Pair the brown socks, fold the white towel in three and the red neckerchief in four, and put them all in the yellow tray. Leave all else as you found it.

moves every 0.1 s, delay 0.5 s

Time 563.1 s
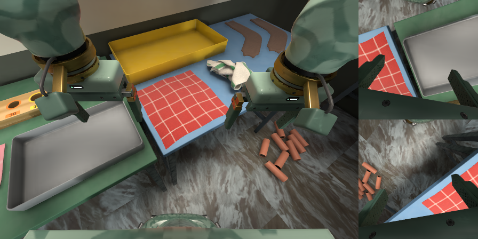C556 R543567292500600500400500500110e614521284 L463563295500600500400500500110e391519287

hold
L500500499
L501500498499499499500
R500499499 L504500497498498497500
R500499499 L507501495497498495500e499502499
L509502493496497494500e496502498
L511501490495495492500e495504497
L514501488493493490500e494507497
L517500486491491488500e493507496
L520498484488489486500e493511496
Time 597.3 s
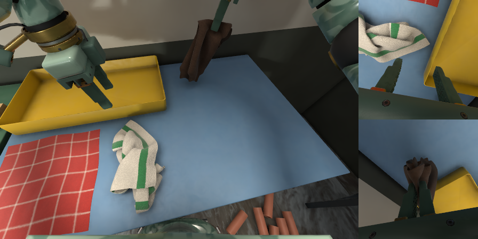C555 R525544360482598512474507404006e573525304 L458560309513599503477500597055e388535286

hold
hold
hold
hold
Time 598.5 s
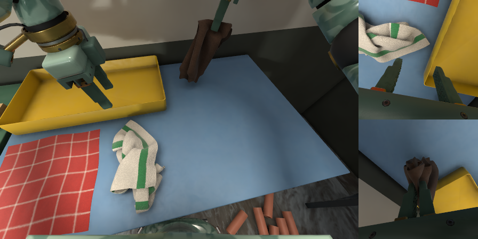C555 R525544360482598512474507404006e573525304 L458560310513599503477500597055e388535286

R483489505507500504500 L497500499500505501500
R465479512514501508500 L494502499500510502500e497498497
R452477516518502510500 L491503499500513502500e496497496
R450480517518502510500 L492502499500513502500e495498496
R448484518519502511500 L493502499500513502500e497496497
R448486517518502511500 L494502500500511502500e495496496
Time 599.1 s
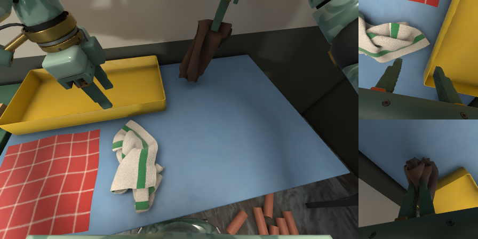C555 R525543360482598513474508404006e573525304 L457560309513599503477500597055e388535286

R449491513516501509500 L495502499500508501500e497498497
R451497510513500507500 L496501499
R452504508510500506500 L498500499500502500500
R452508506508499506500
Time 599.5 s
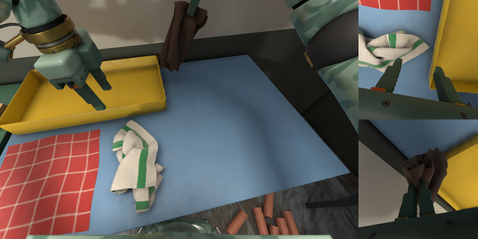C555 R506535367470589535470526408006e565527305 L454561309510599500496500600055e386535285

R455513504508499505500
R459519502507499504500
R470530499504499501500
R482540495501499498500
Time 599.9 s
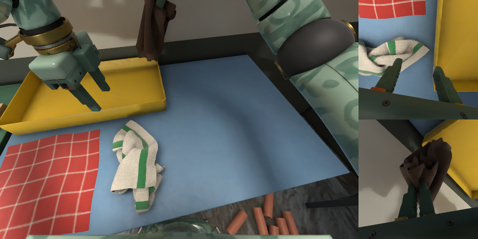C555 R485533373461576552465540415006e554531305 L452562309509600499505500600055e385534283

R491545491499499497500
R496545486497500496500
R499542478495500495500
R500539471493501493500
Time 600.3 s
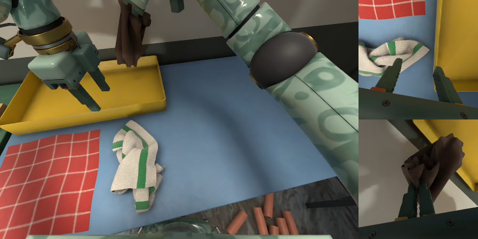C555 R467540375456568558463546419006e543534304 L452562309509600499506500600055e385534283

R501538468492501492500
R501537467491501492500
R501537466491501492500e500514497
R501536467492500492500
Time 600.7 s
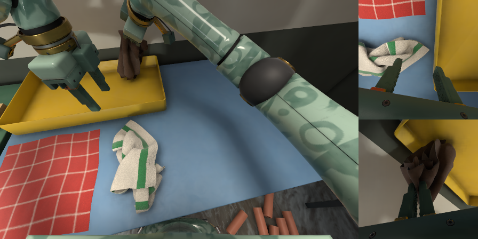C555 R463558371459572556466545418006e541545303 L452562309509600499506500600055e385534283

R502535468492500492500
R502532470491501492500
R502529471491502492500
R502524475492502493510
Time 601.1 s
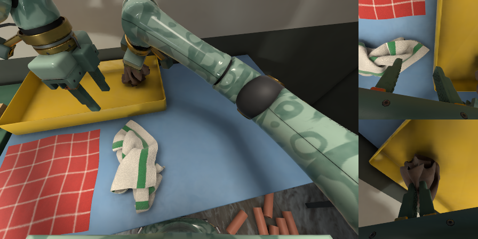C555 R464574358468582548469539413006e542553301 L452562309509600499506500600055e385534283

R502514484495501495500
R501503495498500498516
hold
R500498500
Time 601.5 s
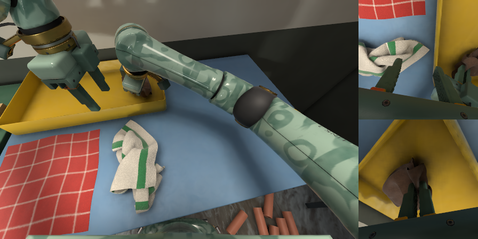C555 R464587346477589539472533410006e541559299 L452562309509600499506500600055e385534283

hold
hold
hold
R501477498
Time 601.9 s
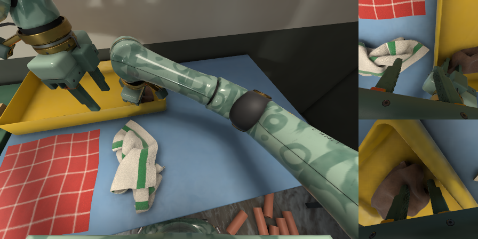C555 R465594339484593533473528408032e539561298 L452562309509600499506500600055e385534283

R503455495
R509445493 L501501499500501500500
R519451494 L502504499500503499500
R534462495 L504507500500506498500
R545472494 L505509500500508498500
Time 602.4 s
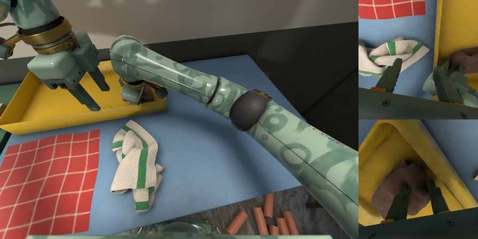C555 R465593339484593533473528408032e539560298 L452562309509600499506500600055e385534283

R552479494499501499500 L506510500500509497500
R554481494 L505511500499509497500
R554483494e550490500 L505512500499508497500
R554485495e549493496 L505513500500508498500
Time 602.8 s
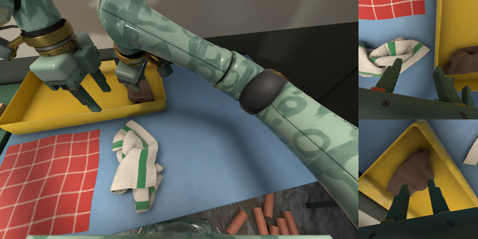C555 R469574337483593533473528408032e542550302 L453562309509600499508500600055e385535284

R553487495499499500500e549495492 L506513500500508498500
R551488495498498502513e548498489 L505513500500508499500
R544491496496495507500e544511486 L505512500501508502500
R536495497495492512511 L504510500503508505500
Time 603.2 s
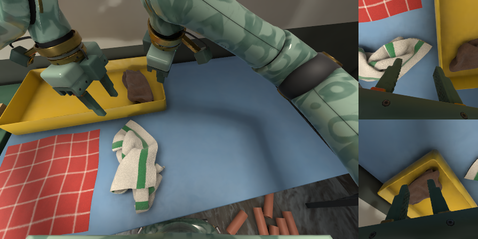C555 R491563335484593533473528408032e561543305 L455567310514599496522501598055e386540284

R533496498494490514500 L504508501504507506500
R532495497494490515512 L504508500503507506500
R532495497494490515500 L503510500503507506500
R533496498494490515511e523521479 L504511500503508506497e507497506
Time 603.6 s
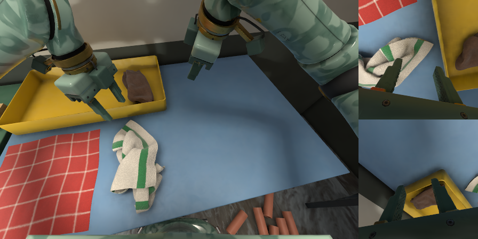C555 R512557333480593532474526407045e582542302 L457573310515599494533500594055e387547284

R533496498494490515500e519519480 L504510500503507506500
R533496498494490515511e518514481 L504510499504507506500
R533496497494490514500e517510483 L504511499504507506500
R532496497495490514500 L504510500503507506500
